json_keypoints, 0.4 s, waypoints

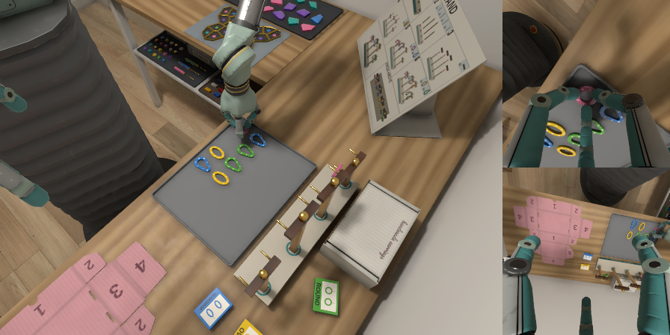R 452 22 436, 0 0 -100, 0 100 0, 142, tips 0 -82 147, 71 41 147, -71 41 147. L 250 415 22, 0 0 -100, 2 100 0, 24, tips 0 19 145, 18 -10 145, -17 -10 146. Base. Camera 742 191 690, -46 23 -86, 50 87 -3
{"right": {"points": [452.5, 22.6, 555.7, 452.2, -58.7, 435.8, 452.2, 103.4, 435.5], "thumb": [0.0, -81.8, 146.7], "index": [70.7, 40.8, 146.7], "middle": [-70.7, 40.8, 146.7]}, "left": {"points": [249.6, 414.7, 142.0, 250.3, 436.6, 22.0, 249.3, 393.1, 21.9], "thumb": [0.0, 18.7, 145.2], "index": [18.1, -10.0, 145.4], "middle": [-17.4, -9.7, 145.6]}, "base": [0.0, 0.0, 0.000]}

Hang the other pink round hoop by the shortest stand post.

{"right": {"points": [452.7, 22.7, 555.7, 452.4, -58.6, 435.9, 452.3, 103.5, 435.5]}, "left": {"points": [250.1, 416.1, 149.5, 250.6, 430.5, 29.5, 249.8, 402.0, 29.5], "thumb": [0.0, 14.9, 144.6], "index": [12.0, -6.4, 143.5], "middle": [-11.0, -6.6, 143.8]}, "base": [0.1, -0.1, 0.000]}
